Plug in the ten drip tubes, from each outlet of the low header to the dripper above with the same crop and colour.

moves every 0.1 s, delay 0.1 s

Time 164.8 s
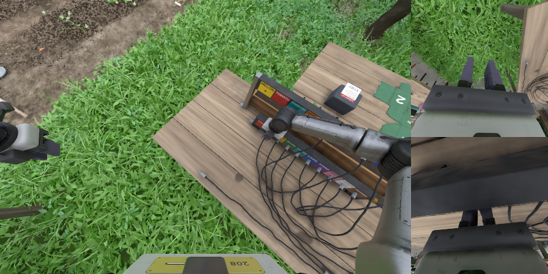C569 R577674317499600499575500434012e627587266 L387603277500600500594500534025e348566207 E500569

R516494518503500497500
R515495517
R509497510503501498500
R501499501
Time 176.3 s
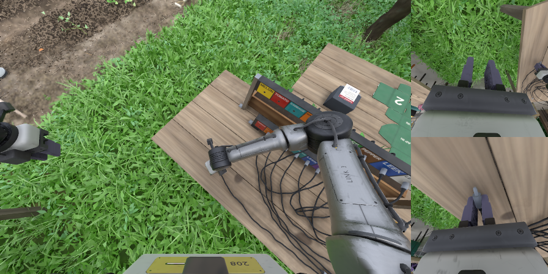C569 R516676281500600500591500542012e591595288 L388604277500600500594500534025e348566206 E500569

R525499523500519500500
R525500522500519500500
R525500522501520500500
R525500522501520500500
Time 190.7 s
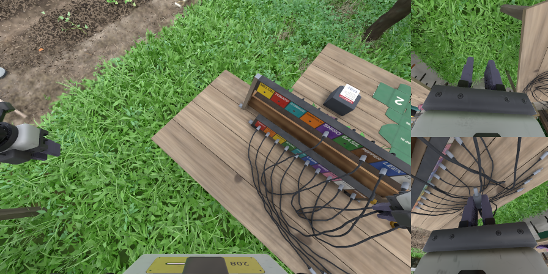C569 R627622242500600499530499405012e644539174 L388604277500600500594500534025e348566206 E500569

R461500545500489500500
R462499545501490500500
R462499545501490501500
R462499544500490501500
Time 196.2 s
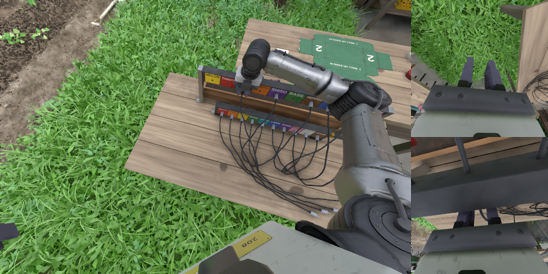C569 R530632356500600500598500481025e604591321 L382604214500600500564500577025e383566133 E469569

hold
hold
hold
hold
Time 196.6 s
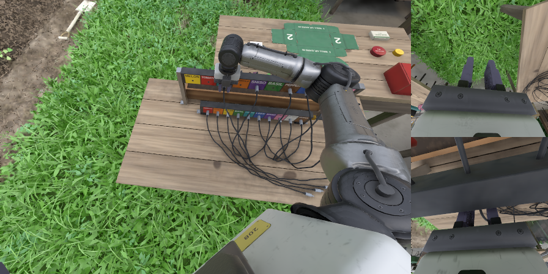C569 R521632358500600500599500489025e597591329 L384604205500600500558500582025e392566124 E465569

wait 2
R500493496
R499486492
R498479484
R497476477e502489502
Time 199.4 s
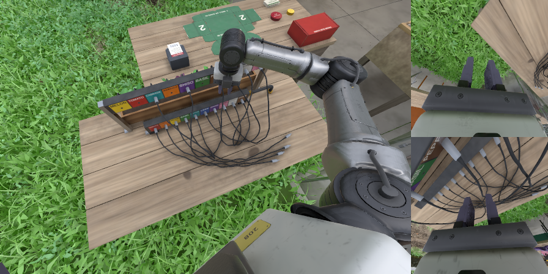C569 R520621347500600500599500489025e603587327 L384604205500600500558500582025e389566128 E465569

B500500416
B500500419
B500500423
B500500428
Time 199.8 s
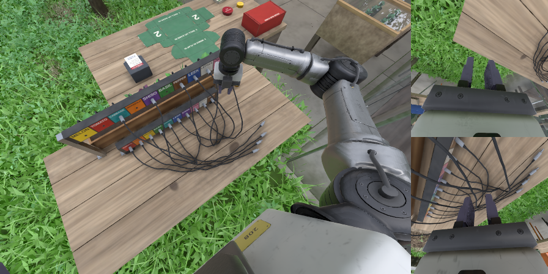C569 R520621347500600500599500489025e602587327 L384604205500600500558500582025e390566128 E465569

B500500433
B500500440
B500500448
B500500457
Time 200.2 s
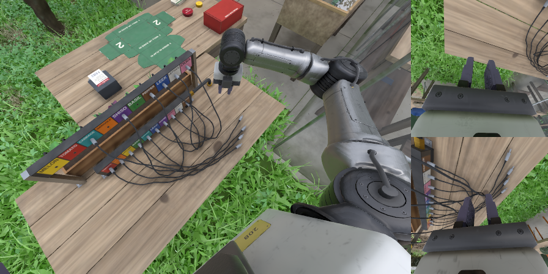C569 R520621347500600500599500489025e601587328 L384604205500600500558500582025e390566126 E465569

B500500465
B500500475
B500500484
hold
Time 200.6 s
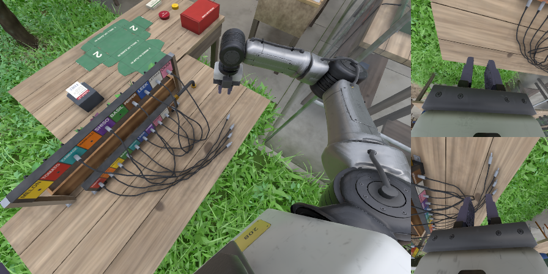C569 R520621347500600500599500489025e599587329 L384604205500600500558500582025e391566124 E465569

hold
hold
hold
hold
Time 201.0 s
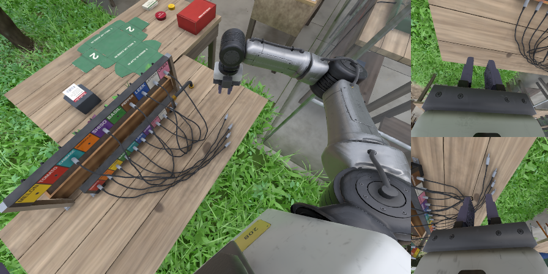C569 R520621347500600500599500489025e599587329 L384604205500600500558500582025e392566124 E465569

R499510500500502500500
R498523500500503500500
R497538499500505500500
R496547499500507500500
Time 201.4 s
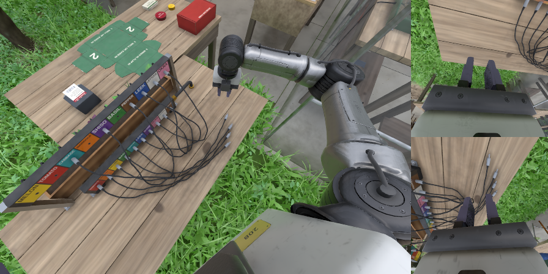C569 R519630347500600500599500485025e598590328 L384604205500600500558500582025e392566124 E465569

R496552500500508500500
R498553500500508500500
R502553500500509500500
R507552500500509500500
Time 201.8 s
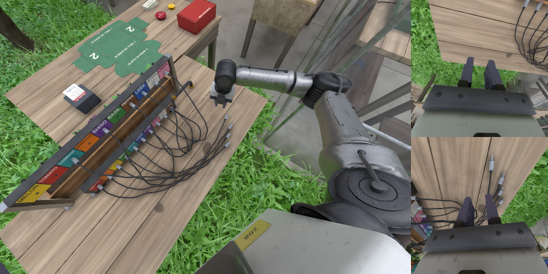C569 R518652347500600500596500473025e597599326 L384604205500600500558500582025e392566124 E465569

R515549500500509500500e508513491
R522545501501508500500e513508491
R523534502501507500500
R519523501500505500500
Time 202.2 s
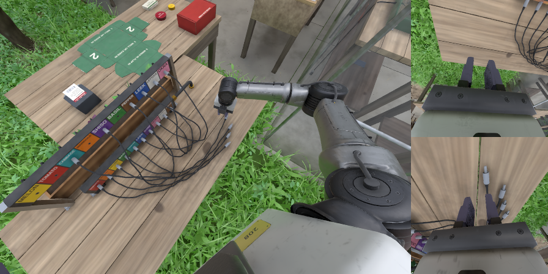C569 R526670347501600500592500462025e601604322 L384604205500600500558500582025e392566124 E465569

R511511500
hold
hold
hold
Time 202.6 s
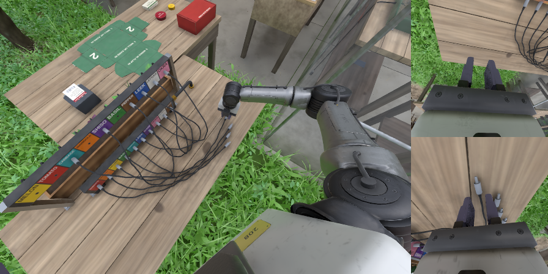C569 R529673347500600500592500460025e602604321 L384604205500600500558500582025e392566124 E465569

hold
R500506500
R499513500
R499519500
R499521500
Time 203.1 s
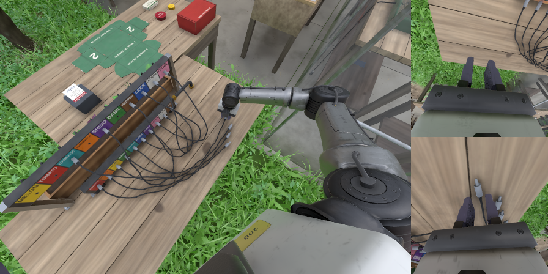C569 R528677347500600500592500460025e601606321 L384604205500600500558500582025e392566124 E465569

R500520500
R500517500
R500510500
hold
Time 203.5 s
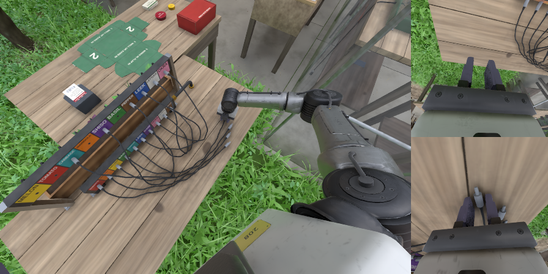C569 R528684347501600500592499460025e599609320 L384604205500600500558500582025e392566124 E465569

hold
R500499500500500501475
hold
R500500500
hold
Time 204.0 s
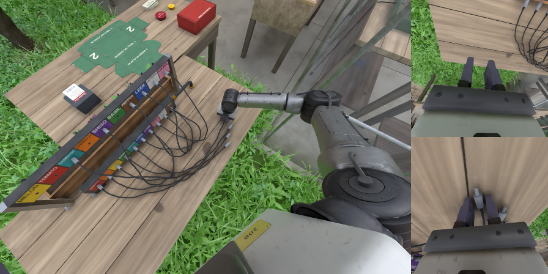C569 R528684347500600500592500460025e600609319 L384604205500600500558500582025e392566124 E465569

hold
hold
hold
hold
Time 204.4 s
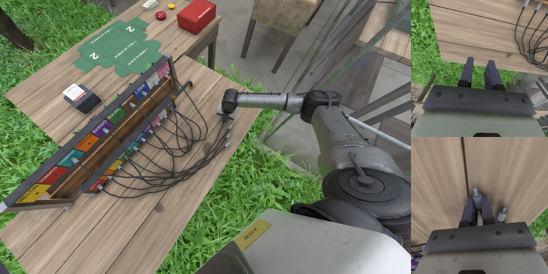C569 R528684347500600500592500460012e600609319 L384604205500600500558500582025e392566124 E465569

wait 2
R500488501500499500500
R499474501500498500500
R495458504500495500500
R491450507500491499500
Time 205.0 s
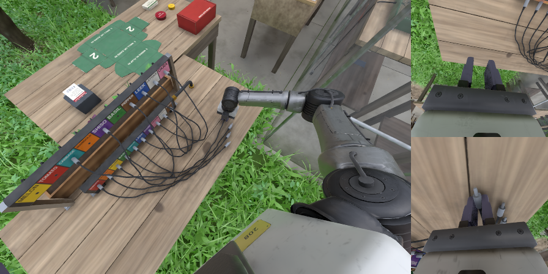C569 R528677347500600500593500462012e601606321 L384604205500600500558500582025e392566124 E465569

R487444509500487500500
R486444510500486500500e494479512
R487444510500485500500e492477513
R486444510500485500500
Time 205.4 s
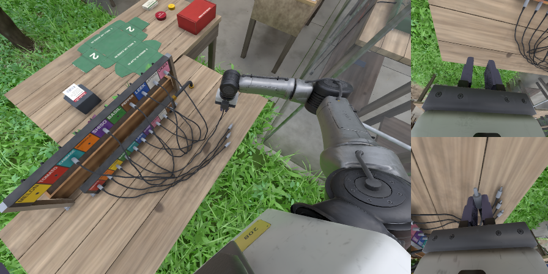C569 R523655351500600500598500479012e599597326 L384604205500600500558500582025e392566124 E465569

R482445508500484500500
R476447504500484500500
R468454496500482500500
R461462488500482499500
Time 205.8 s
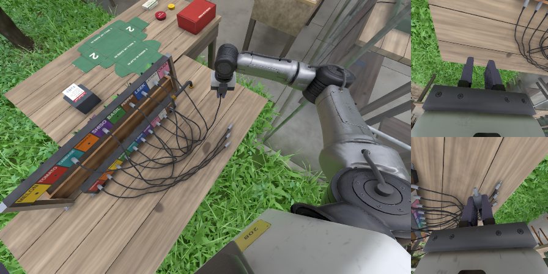C569 R514632354499600500600500502012e591591331 L384604205500600500558500582025e392566124 E465569

R454474481500482500500
R451484475500483500500
R450493471500484500500e454499506
R450497470500485500500
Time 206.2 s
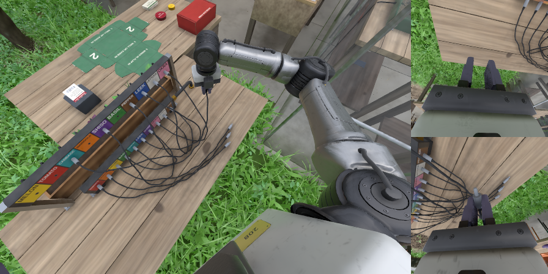C569 R496622345500600500596500528012e573590334 L384604205500600500558500582025e392566124 E465569

R449498470499485500500
R449499469499485500500
R449499469500485500500
R450499470500486501500
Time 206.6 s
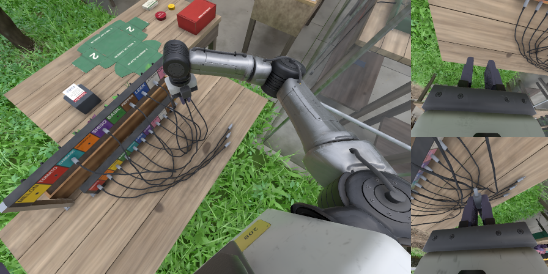C569 R475621333500600500588500548012e552591333 L384604205500600500558500582025e392566124 E465569

R450499470500486501500
R450499470500485501500
R449502471500485500500e449494484
R448506473500485500500e450493481
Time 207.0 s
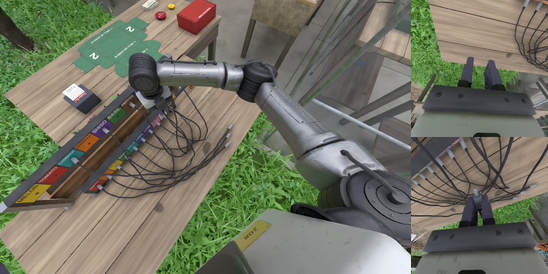C569 R454621320500600500576500565012e531590328 L384604205500600500558500582025e392566124 E465569

R448511478500485500500
R450516483500486501500
R455520493501490501500
R461519503501493501500
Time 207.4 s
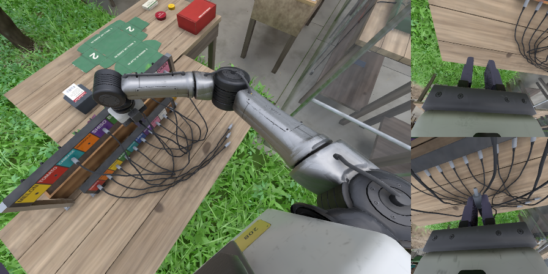C569 R433626312500600500561500579012e512588317 L384604205500600500558500582025e392566124 E465569

R470516511
R478512513
R489507510500500500500
hold
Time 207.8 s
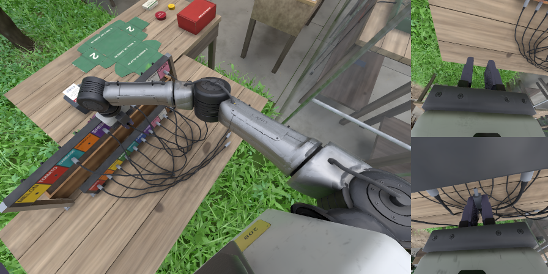C569 R421632315500600500557500582012e502587310 L384604205500600500558500582025e392566124 E465569

hold
hold
R500500500
hold
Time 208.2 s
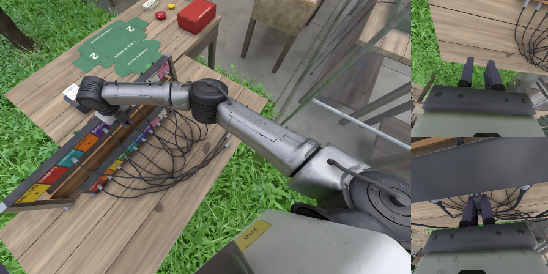C569 R421632316500600500557500582012e503587310 L384604205500600500558500582025e392566124 E465569

R499500500
hold
R499500500
hold
hold
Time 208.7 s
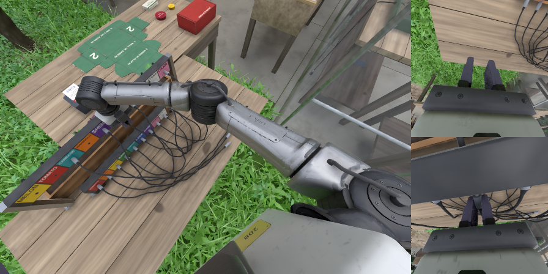C569 R421632316500600500557500582012e502587310 L384604205500600500558500582025e392566124 E465569

R497500503
R494499506
R490499508
R488499509
R485499510
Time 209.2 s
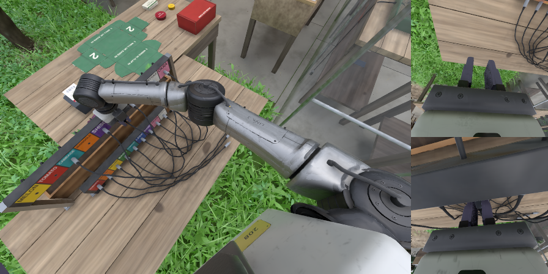C569 R418632318501600499558500582012e498585306 L384604205500600500558500582025e392566124 E465569

R480497514501500502500
R478495515
R482492514
R487493511
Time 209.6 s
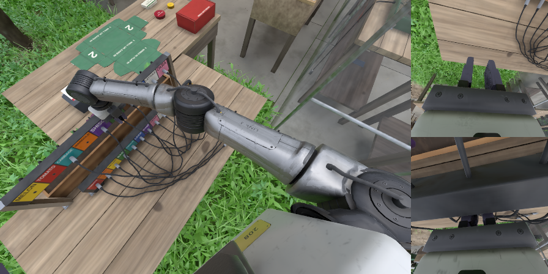C569 R414633320502600498558500582012e491582300 L384604205501600500558500582025e391566125 E465569

R488493510
R496495505
R503497499
R505498498501500501500
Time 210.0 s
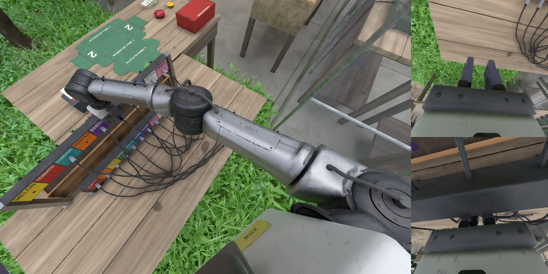C569 R415633320501600499558500582012e494584303 L384604205500600500558500582025e391566124 E465569

R504498498501500501500
hold
hold
R504498498500500500513
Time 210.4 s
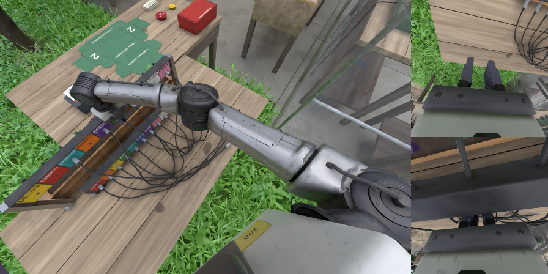C569 R415633320500600500558500582012e496585303 L384603205500600500558500582025e392566124 E465569

hold
hold
hold
hold
hold
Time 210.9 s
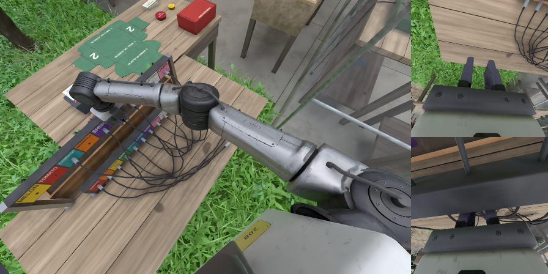C569 R416632319500600500558500582025e496585305 L384604205500600500558500582025e391566124 E465569

hold
hold
hold
hold
